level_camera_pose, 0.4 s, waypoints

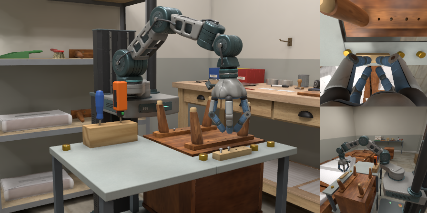R 227 229 1071, 5 100 -4, 98 -6 -20, 23, tips 0 -22 158, 21 0 158, 0 21 157, -21 0 157. Base. Camera 321, 0 15 99, 100 0 0
R557557518505600496598494480023t500500500i500500500m500500500r500500500 B500500500

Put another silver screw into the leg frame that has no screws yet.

R555563511500600500598500480024t500501499
